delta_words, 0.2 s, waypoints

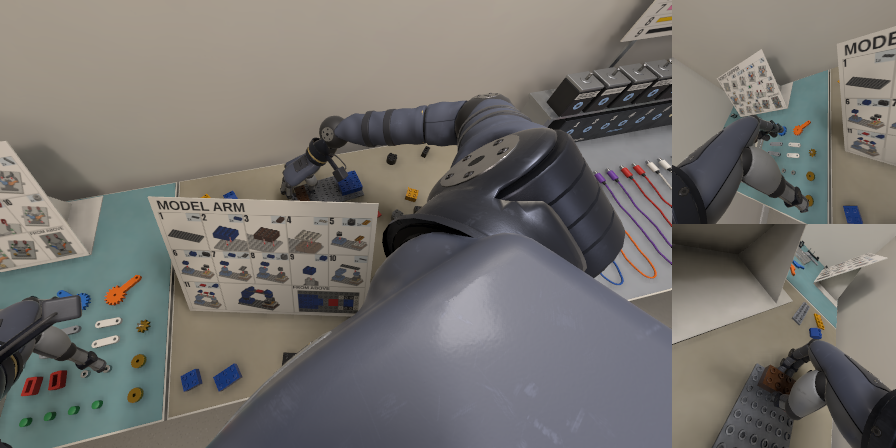R -99 664 452, -1 100 1, -95 0 -31, 25, tips 14 26 124, 22 65 125, 5 66 125, -10 43 56, -22 42 51. L -379 438 52, 0 100 0, 72 0 -69, 96, tips 15 12 123, 21 -106 124, 4 -106 125, -13 -107 122, -28 -104 102. Base. Head -46 62. Camera 688, 0 88 48, 100 0 0

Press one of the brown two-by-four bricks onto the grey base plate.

R right 3 down 15 away 1 tipaway 0 close 15t506540483i498478492m500480491r500500500l501499501 L left 1 down 1 away 4 tipaway 0 B500500500
